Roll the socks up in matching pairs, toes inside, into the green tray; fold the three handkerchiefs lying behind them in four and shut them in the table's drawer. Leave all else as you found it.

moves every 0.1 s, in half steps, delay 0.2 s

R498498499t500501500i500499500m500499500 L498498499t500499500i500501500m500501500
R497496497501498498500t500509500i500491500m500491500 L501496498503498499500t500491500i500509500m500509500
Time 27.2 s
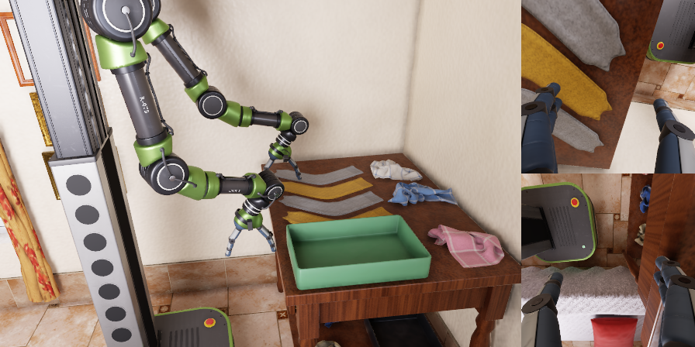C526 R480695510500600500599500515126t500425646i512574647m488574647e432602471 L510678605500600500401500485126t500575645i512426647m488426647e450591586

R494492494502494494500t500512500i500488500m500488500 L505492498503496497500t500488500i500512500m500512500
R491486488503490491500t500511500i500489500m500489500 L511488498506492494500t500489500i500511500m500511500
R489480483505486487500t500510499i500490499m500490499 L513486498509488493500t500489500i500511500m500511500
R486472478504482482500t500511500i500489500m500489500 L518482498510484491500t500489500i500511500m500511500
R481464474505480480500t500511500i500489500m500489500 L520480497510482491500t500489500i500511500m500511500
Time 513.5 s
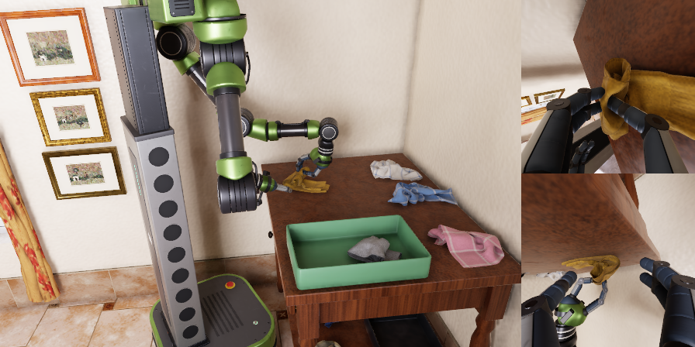C526 R505680587541556572413500550089t500446645i512552647m488553646e476622474 L534679618439566544553575461001t500506641i512487646m488488646e474620615

L513506490508500513500
hold
hold
hold
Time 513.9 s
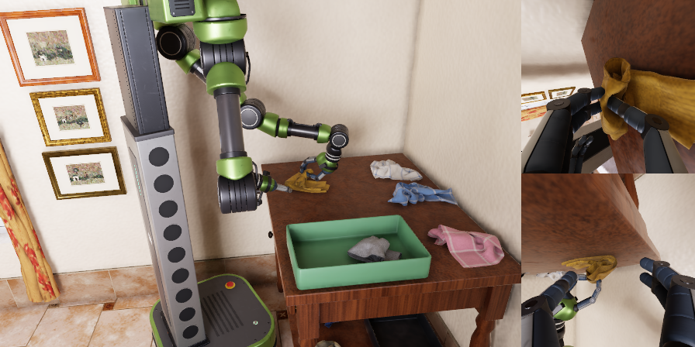C526 R506680587541556572413500550089t500446645i512552647m488553646e476622474 L537680617433556548545583467001t500506641i512487646m488488646e485610611

hold
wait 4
L498498502
L498498502502500500500
hold
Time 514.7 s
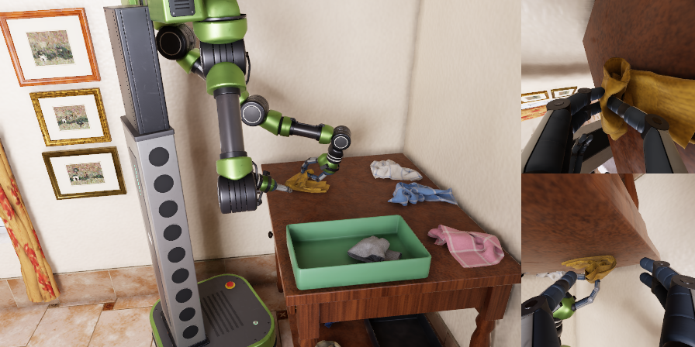C526 R505680587541556572413500550089t500446645i512552647m488553646e476622474 L538680616432555549544584467001t500506641i512487646m488488646e487608610

hold
hold
hold
L504504497493496489500
L511510491486494480500
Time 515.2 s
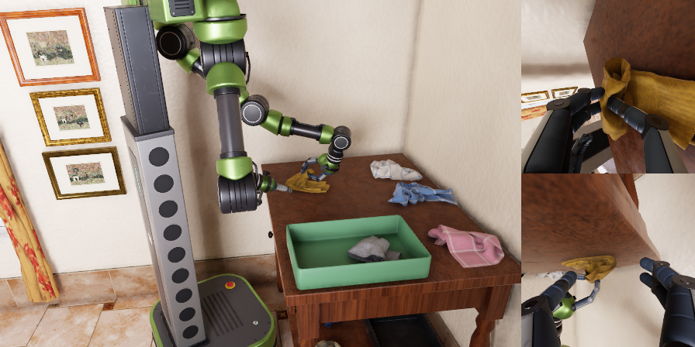C526 R505680587541556572413500550089t500446645i512552647m488553646e476622474 L538680616432554549544584468001t500506641i512487646m488488646e488607610

L516512488481494474500
L516510488478498469500t500479488i500522489
L511502491476500465500t500485493i500517493m500516493
L507496495475500461500t500499500i500506498m500506498
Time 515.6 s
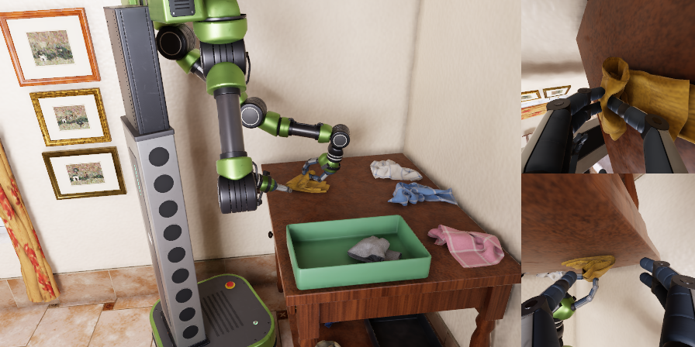C526 R505680587541556572413500550089t500446645i512552647m488553646e476622474 L540681615435562545551579465001t500506641i512487646m488488646e484611612

L500492498476500465500t500508504i500499501m500498501
L498492502480500469500t500510504i500498501m500497501
L496496502481500475500t500509503i500497500
L498498502483500476500t500506502m500497500
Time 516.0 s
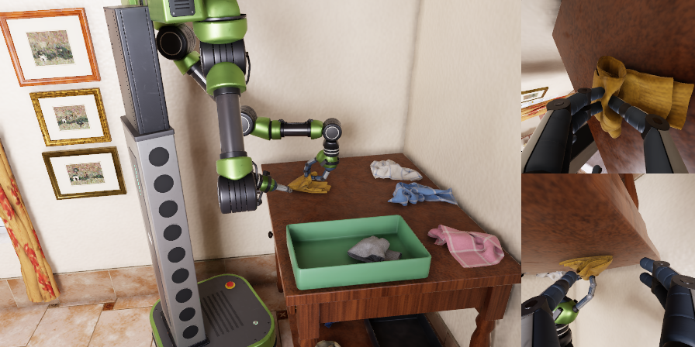C526 R505680587541556572413500550089t500446645i512552647m488553646e476622474 L542682614449578535565562456005t500510643i512487646m488488646e474620615

L498500502481500474500t500501500m500499500
L498500500480500469500t500501499i500498500m500498499
L498500500478500469500t500500499m500498500
L500498498480500469500t500503500i500496500m500496500
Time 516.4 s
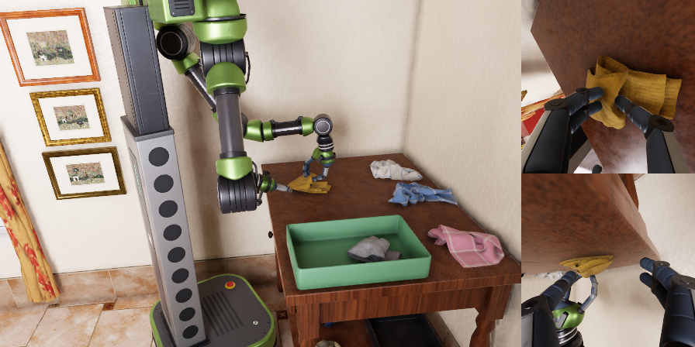C526 R505680587541556572413500550089t500446645i512552647m488553646e476622474 L542682613460588527572548450017t500518646i512485646m488485647e466625618

L502498498479500471500i500497500
L502498498481500474500t500504500i500496500m500496500
L502498498483500476500i500497500m500497500
L500498498485500478500
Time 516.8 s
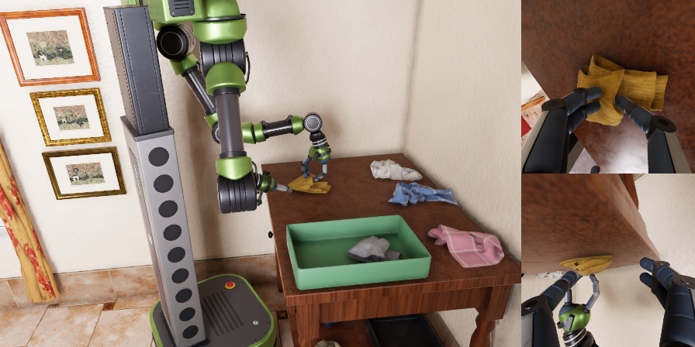C526 R505680587541556572413500550089t500446645i512552647m488553646e476622474 L543682613475595517579530446021t500520646i512482646m488482647e457630620

hold
L498498500
L500498500498500496500
hold
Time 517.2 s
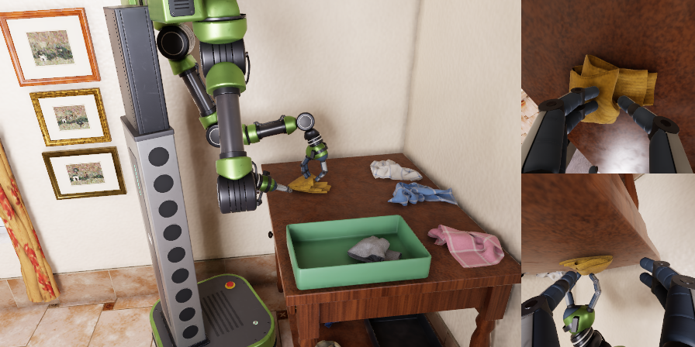C526 R505680587541556572413500550089t500446645i512552647m488553646e476622474 L544682612487599508581516444027t500522645i512479646m488479647e451632622

hold
hold
hold
L494492497492500487500t500501500i500499500m500499500
L492486497483500476500t500502500i500498500m500498500
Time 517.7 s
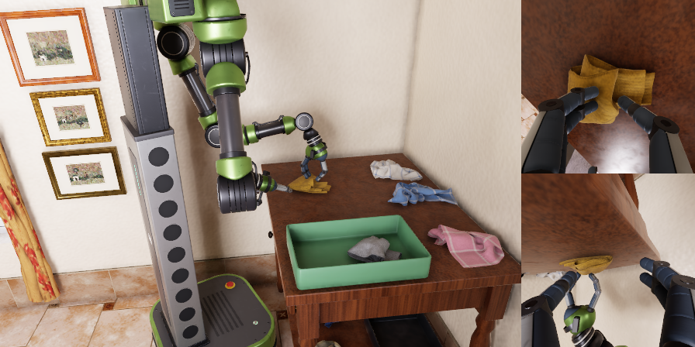C526 R505680587541556572413500550089t500446645i512552647m488553646e476622474 L544682612489599508581514444027t500523645i512479646m488479647e450633622

L486478502481498474500
L481472510486498480500t500502500i500498500m500498500
L472476517i500498500m500498500
L467482520497500494500t500503500i500497500m500497500
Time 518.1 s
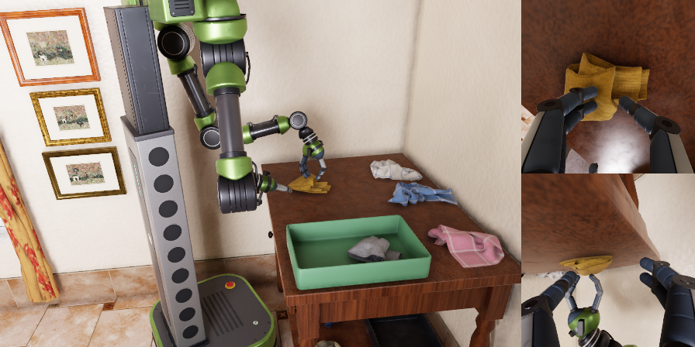C526 R505680587541556572413500550089t500446645i512552647m488553646e476622474 L543680612499600501582501443030t500524645i512477646m488477647e444634623

L463490524
L461494525497502496500t500504500i500496500m500496500
L456502529490500487500
L452510532481500474500t500504500i500496500m500496500
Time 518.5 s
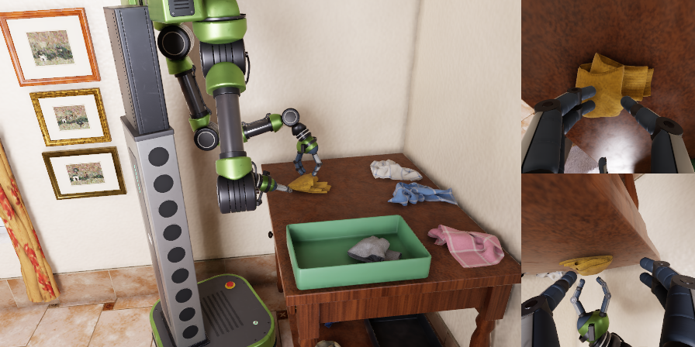C526 R505680587541556572413500550089t500446645i512552647m488553646e476622474 L539677615503600498583497444036t500527646i512474647m488474647e438636624

L448518534476500467500t500503500i500497500m500497500
L450520532476500465500
L463514524483500474500
Li500499500m500499500
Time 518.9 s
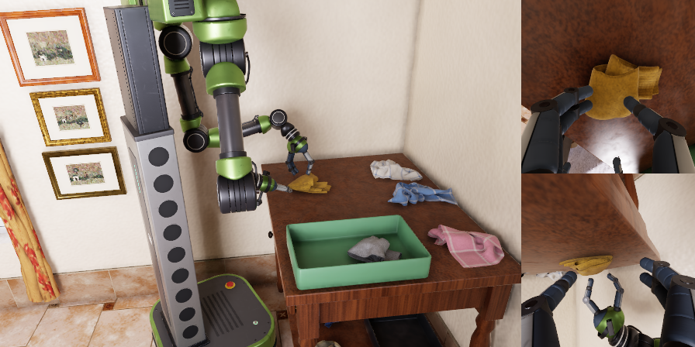C526 R505680587541556572413500550089t500446645i512552647m488553646e476622474 L532679620515598489581481444044t500531646i512470647m488470647e426637624

hold
hold
hold
hold
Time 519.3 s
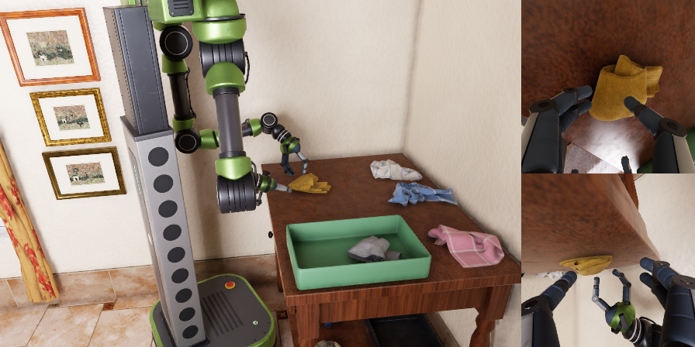C526 R505680587541556572413500550089t500446645i512552647m488553646e476622474 L529681622524596483579471446045t500532646i512469647m488469647e417637623

L498512502495498493500t500503500i500497500m500497500
L500526502492498487500t500504500i500496500m500496500
L498538502490498485500
L498540502492500487500t500499500i500501500m500501500
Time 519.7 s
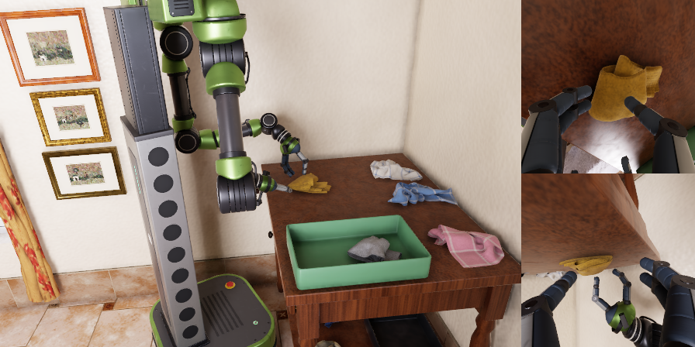C526 R505680587541556572413500550089t500446645i512552647m488553646e476622474 L529681622525595482579469446047t500533646i512468647m488468647e417637623

L498536500493500491500t500499500i500501500m500501500
L502526498495500493500t500496500i500504500m500504500
L504514497497500494500t500493499i500505499m500505499
L504508497497500494500t500497500i500503500m500503500
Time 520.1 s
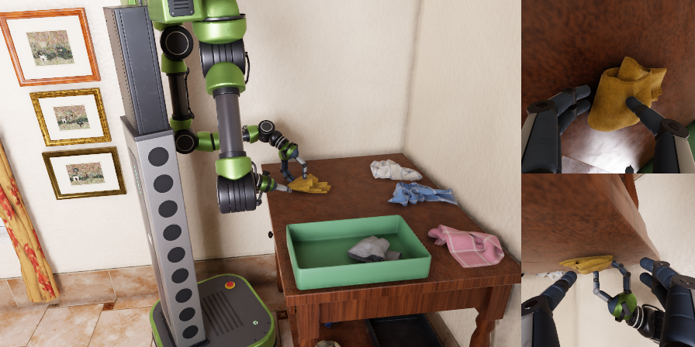C526 R505680587541556572413500550089t500446645i512552647m488553646e476622474 L529687622531592478576462448049t500534646i512467647m488467647e414637622

L504502497497500494500t500494499i500505499m500505499
L502502496497500494500t500485496i500512498m500512498
L504500497497500494500t500474490i500520494m500521494
L502502496495500493500t500471487i500524492m500524492
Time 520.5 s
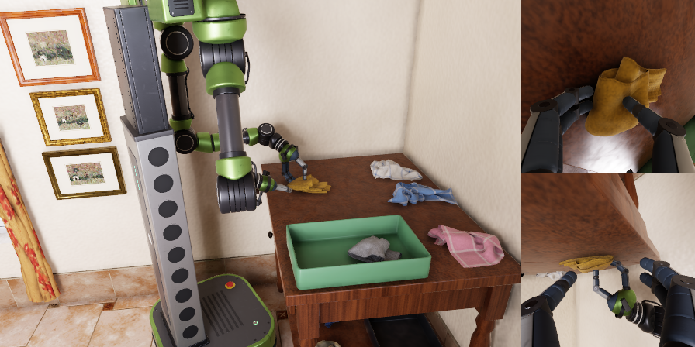C526 R505680587541556572413500550089t500446645i512552647m488553646e476622474 L530689621534591476575458449039t500528645i512472646m488472646e414637622

L504500497495500493500t500480491i500518494m500518494
L502500496495500493500t500493499i500508499m500509498
L504500497495500493500t500499502i500503501m500504500
L502500496495500493500t500501503i500501501m500502501
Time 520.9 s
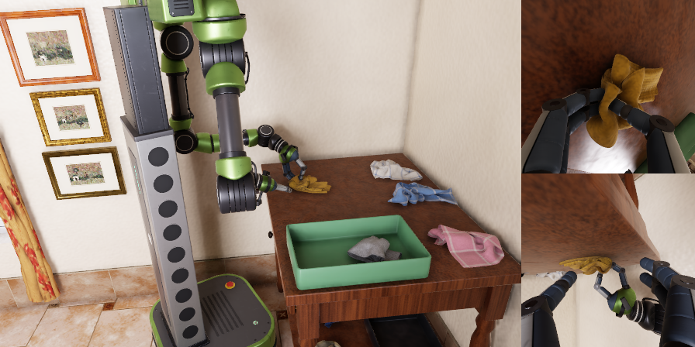C526 R505680587541556572413500550089t500446645i512552647m488553646e476622474 L531689621537589474574455450003t500508638i512488642m488488642e414637622

L504500497495500491500t500502503i500500501m500501501
L502500498495500491500
L502500498495500491500
L502500498495500491500t500501501i500500501m500500501
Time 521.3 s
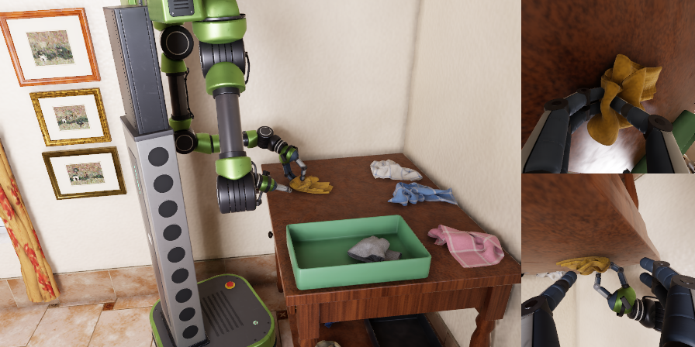C526 R505680587541556572413500550089t500446645i512552647m488553646e476622474 L531689620541587472572450451006t500511642i512487644m488487645e414637622

L502500498495500493500t500502501i500499501
Lt500503502m500499501
L500500500498500498500
Lt500499500i500501500m500502500
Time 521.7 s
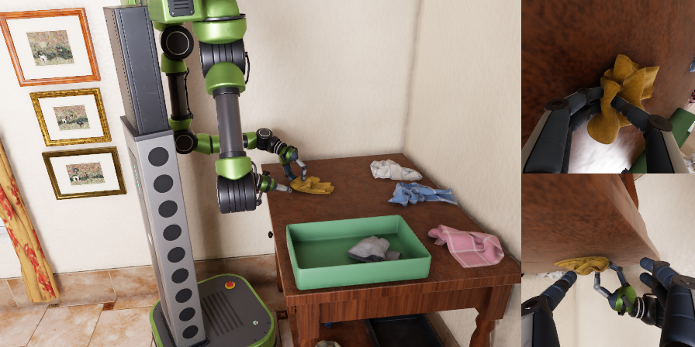C526 R505680587541556572413500550089t500446645i512552647m488553646e476622474 L532689620544584469570446453009t500512643i512486646m488487646e413637622

Lt500488495i500509497m500509497
Lt500478488i500518492m500518492
Lt500474484i500522489m500522489
hold
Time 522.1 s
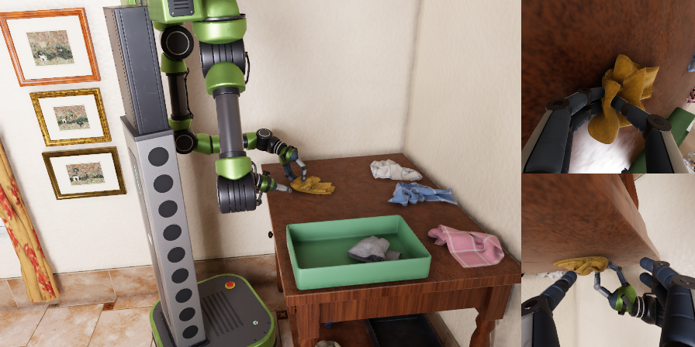C526 R505680587541556572413500550089t500446645i512552647m488553646e476622474 L532689620545584469569445453003t500510643i512489645m488489645e413637622

Lt500477486i500519491
hold
Li500519491
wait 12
L490498503502502502500
L481498508503504504500
L468496514507506509500
L457494521509508511500
L446490526512510514500
